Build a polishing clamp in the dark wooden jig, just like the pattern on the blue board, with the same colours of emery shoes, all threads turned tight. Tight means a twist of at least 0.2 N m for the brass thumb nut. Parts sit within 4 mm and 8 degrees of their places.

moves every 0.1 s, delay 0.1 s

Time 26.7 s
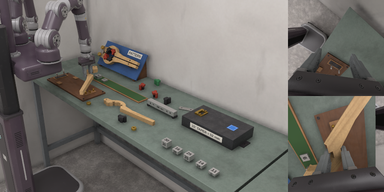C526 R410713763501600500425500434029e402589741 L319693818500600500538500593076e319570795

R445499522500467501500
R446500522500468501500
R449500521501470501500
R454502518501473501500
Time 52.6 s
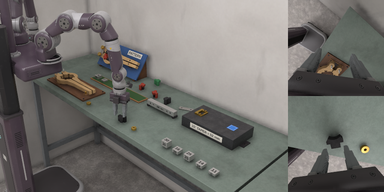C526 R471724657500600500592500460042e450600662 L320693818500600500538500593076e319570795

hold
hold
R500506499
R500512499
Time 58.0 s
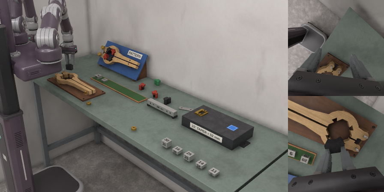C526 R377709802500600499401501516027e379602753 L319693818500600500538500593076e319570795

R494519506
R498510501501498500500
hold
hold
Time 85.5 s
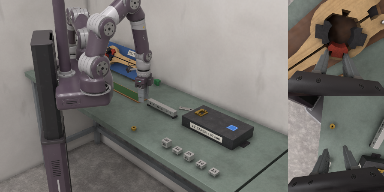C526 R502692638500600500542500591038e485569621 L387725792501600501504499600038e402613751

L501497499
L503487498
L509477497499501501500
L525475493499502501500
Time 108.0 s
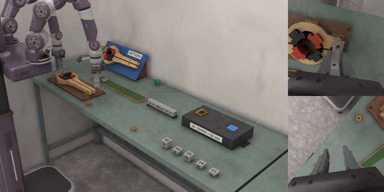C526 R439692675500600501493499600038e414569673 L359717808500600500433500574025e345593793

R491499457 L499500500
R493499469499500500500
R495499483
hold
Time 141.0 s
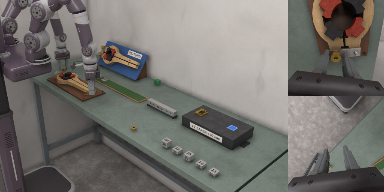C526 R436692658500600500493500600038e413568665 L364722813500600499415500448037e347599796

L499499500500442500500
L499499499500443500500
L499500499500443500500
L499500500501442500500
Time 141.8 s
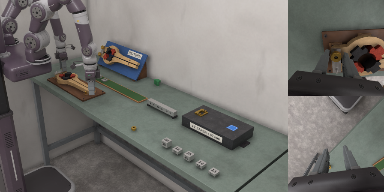C526 R436692658500600500493500600038e413568665 L364722813501600500551499414037e347599796

hold
L499499500500502500463
L499499500500513500500
L499499499500526500500
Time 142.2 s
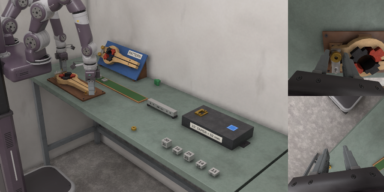C526 R436692658500600500493500600038e413568665 L364722813501600500552499415035e347599796

L499499499500541500500
L499499500499552500500
L499499500499556499500
L499499499499557499500
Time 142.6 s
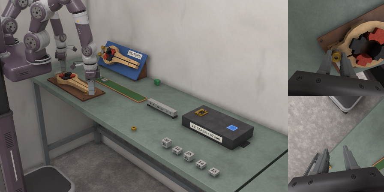C526 R436692658500600500493500600038e413568665 L364722813500600500499500400026e348599796

L499499499499558500500
L498499499499558500500
L498499499499557500500
L498499499499557500500
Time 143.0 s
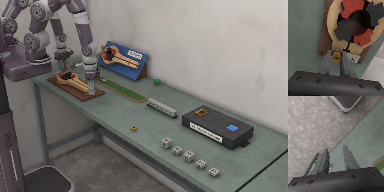C526 R436692658500600500493500600038e413568665 L364722813500600500425500434026e348599796

L498499500499558500500
L498499500499558500500
L498499500499558500500
L498499500499557500500
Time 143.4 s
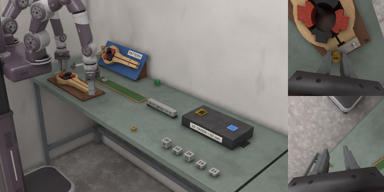C526 R436692658500600500493500600038e413568665 L364722813500600500403500524026e348599796

L498499500500557500500
L499499500500558500500
L499499500500558500500
L499499500499558500500
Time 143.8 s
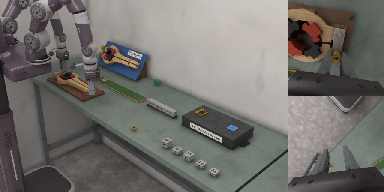C526 R436692658500600500493500600038e413568664 L364722813499600501444499583026e348599796

L499499500499558500500
L499499500499558499500
L499499500499557499500
L499499500500557499500
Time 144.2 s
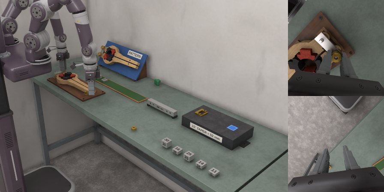C526 R436692658500600500493500600038e413568665 L364722813500600501526499597026e348599796

L499499500500557500500
L499499500500558500500
L499499500499558499500
L499499500499558500500
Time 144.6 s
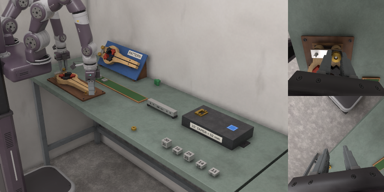C526 R436692658500600500493500600038e413568665 L364722813500600501589499545026e348599796

L499499500500557500500
L499499500500554499500
L499499500500534499500
L499499500500513500500
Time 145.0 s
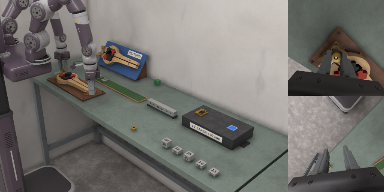C526 R436692658500600500493500600038e413568665 L364722813500600500593500465026e348599796

hold
hold
L499499500500487500511
L499499500500472500500
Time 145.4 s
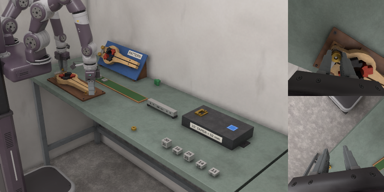C526 R436692658500600500493500600038e413568665 L364722813500600500589500454026e348599796

L499499500500458500500
L498499500500449500500
L498499499501444500500
L499500499501442500500
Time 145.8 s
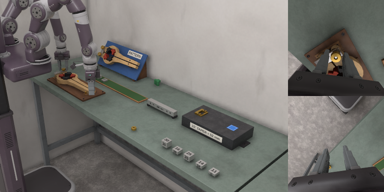C526 R436692658500600500493500600038e413568665 L364722813500600500600500508037e348599796

L499500500500442500500
L499499500500443500500
L499499500500443501500
L499499500500443501500
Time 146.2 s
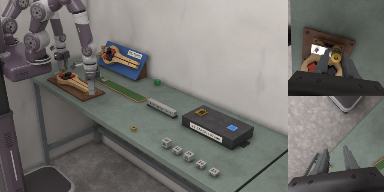C526 R436692658500600500493500600038e413568665 L364722813500600501560499580037e348599796

L499499500500442500500
L499500500501442500500
L499500500501443500500
L499499499500443500500
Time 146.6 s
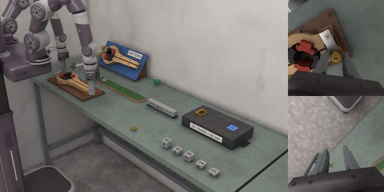C526 R436692658500600500493500600038e413568665 L364722813500600501479499598037e348599796

L499499499500442500500
L499499500500442500500
L499500500500443500500
L499499500500443500500
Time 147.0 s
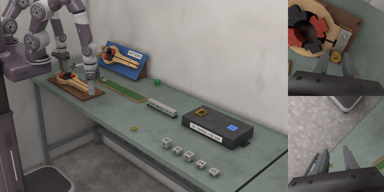C526 R436692658500600500493500600038e413568665 L364722813499600500413499549037e348599796

L498499500500443501500
L499499500500442501500
L499500499501442500500
L499500499501443500500
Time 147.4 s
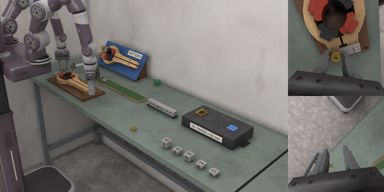C526 R436692658500600500493500600038e413568665 L364722813499600499406499467037e348599796

L499499500501443500500
L499499500500443500500
L499499500500442500500
L499500500501442500500
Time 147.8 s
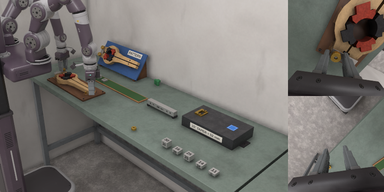C526 R436692658500600500493500600038e413568665 L364722813500600499462499407037e348599796

L499499500501442500500
L499499500500447500500
L499499500500466500500
hold
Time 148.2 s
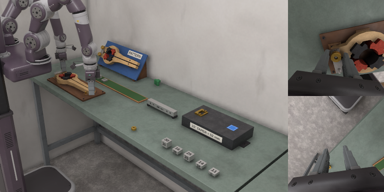C526 R436692658500600500493500600038e413568665 L364722813501600500543499410037e348599797

hold
hold
L499499500500513500463
L499499500500527500500
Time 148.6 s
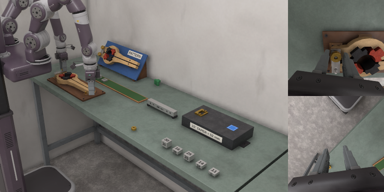C526 R436692658500600500493500600038e413568665 L364722813501600500553499415037e348599797

L499500500500541500500
L499500500500551500500
L499500500499557500500
Re501500500 L499500499499558499500e497502498
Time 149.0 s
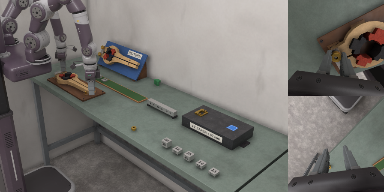C526 R436692658500600500493500600038e413568665 L364722813500600500500500400026e348599796

L499500499499558499500
L498500500499557500500
L498500500499557500500
L498500500499557500500
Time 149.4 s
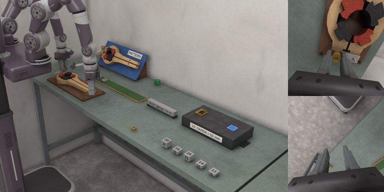C526 R436692658500600500493500600038e413568665 L364722813500600500425500434026e347600796

L498500500499558500500
L498500500499558500500
L498500500499558500500
L498500500499557500500
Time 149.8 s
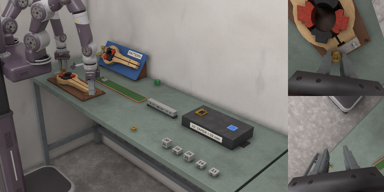C526 R436692658500600500493500600038e413568665 L364722813500600500401500513026e348600796

L498500500500558500500
L498500500500558500500
L499500500500557500500
L499500500499557500500
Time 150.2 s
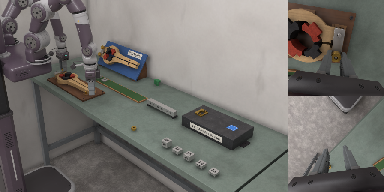C526 R436692658500600500493500600038e413568664 L364722813499600501444499583026e348600796

L499500500499558500500
L499500500499558499500
L499500500499558499500
L499500500500557499500
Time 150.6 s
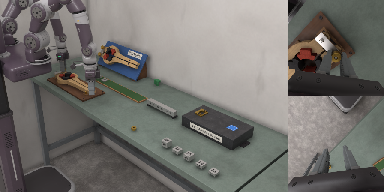C526 R436692658500600500493500600038e413568665 L364722813500600501526499597026e348599796

L499500500500558500500
L499500500500558500500
L499500500499557499500
L499500500499557499500
